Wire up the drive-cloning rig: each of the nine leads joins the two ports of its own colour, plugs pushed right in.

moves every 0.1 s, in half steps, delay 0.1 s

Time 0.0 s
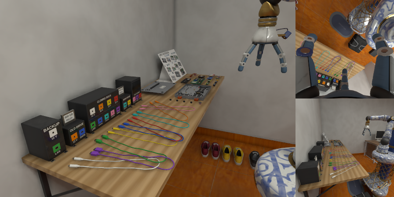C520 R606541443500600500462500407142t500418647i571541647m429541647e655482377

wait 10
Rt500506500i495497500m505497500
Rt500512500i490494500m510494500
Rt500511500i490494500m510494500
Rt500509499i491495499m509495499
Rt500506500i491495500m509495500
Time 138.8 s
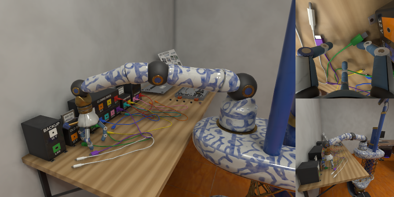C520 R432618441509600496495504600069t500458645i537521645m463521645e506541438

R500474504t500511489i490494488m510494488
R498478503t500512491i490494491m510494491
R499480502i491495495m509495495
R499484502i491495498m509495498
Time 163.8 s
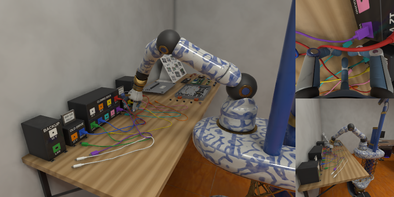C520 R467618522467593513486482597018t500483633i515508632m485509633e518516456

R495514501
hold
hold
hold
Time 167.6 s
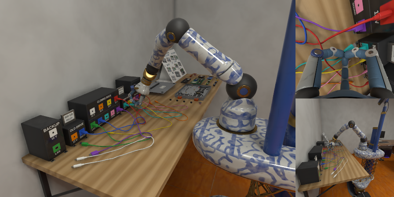C520 R475607523451587506474479594003t500490633i507504631m492506633e529504463

R512482488501478529500i501501501
R508482486502478527500
R504484482502476524500
R501490475500474523500
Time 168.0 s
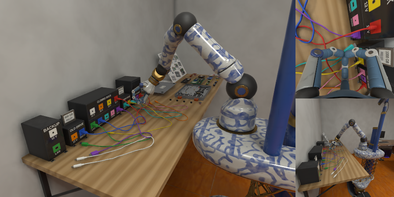C520 R477602519434575498465471589004t500489633i507505631m492506633e537499469

R492496467498470518500
R483500459500468512500
R473506448499466506500e489502487
R467508442498468503500e484504481
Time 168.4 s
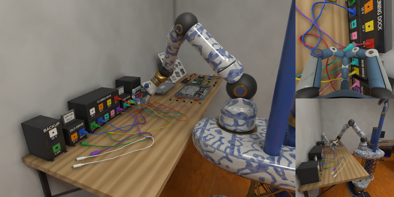C520 R476600511426565483450465579004t500489633i508505632m492506633e538500472

R460512438499474502500t500501500
R454516437499486497500
R448520435502500492500
R444522438504512486500
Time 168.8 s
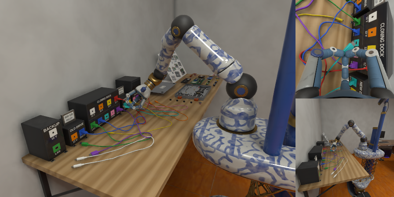C520 R468602496430565469437465569004t500490633i508505632m492506633e534502469

R449520445505520484500
R456518457504524486500
R470516477503528488500
R483512494503532488500
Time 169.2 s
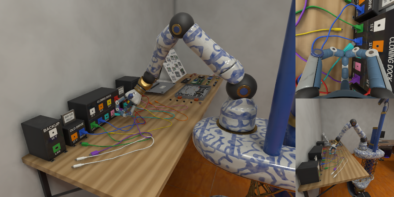C520 R457606484434573480442469576004t500490633i508505632m492506633e531500458

R491510504502534489500
R494510506501534491500e504488455
R496508510500534493500
R495508511500534496500
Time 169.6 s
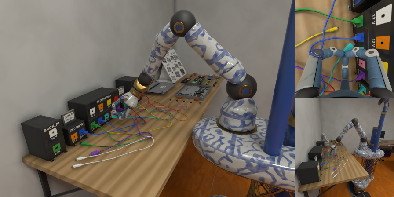C520 R455608484438578497461472588004t500490633i508505632m492506633e531498451

R495508516501534498500
R495510516501536498500
R493512515502536501500
R491512515503534502500
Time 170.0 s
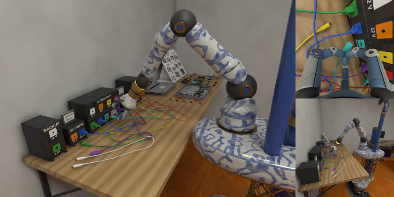C520 R455610487441580513484473595004t500490633i508505632m492506633e530498446

R479516520503528502500
R469520523501520503500
R470518522501510503500
R477512514
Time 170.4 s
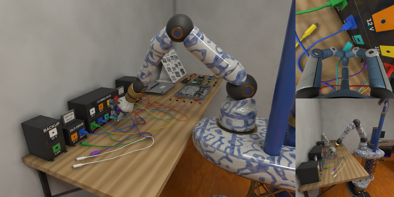C520 R451613490444578527505471596004t500490633i508505632m492506633e526503442

R486506508
R494504506500500500500
hold
hold
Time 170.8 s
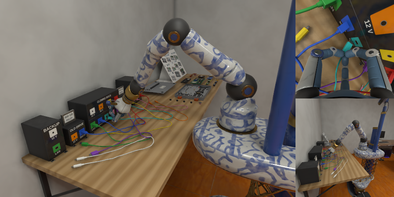C520 R448614492444578528507471595004t500490633i508505632m492506633e524505442

hold
R499492497497490501500
R502480489493480500500
R508472472492474502500
R508470456493476503500
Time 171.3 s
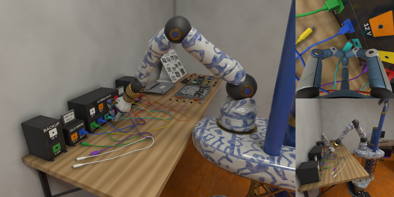C520 R448612490442578522500473596004t500490633i508505632m492506633e526502446

R509484442495490501500
R511500448495506501500
R511510481497520501500
R512514519498530499500
